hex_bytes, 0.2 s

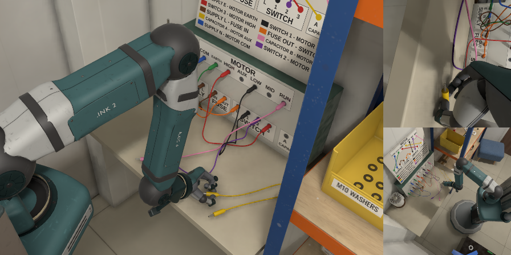R 81 915 683, 74 67 -8, 12 -1 99, 2, tips 18 32 106, 19 55 107, 7 44 70. Base. Camera 1717, 1 70 72, 100 -1 0

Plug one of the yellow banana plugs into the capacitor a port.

8107F97FD87A937878FFF8008008008008008008008007F4800800800
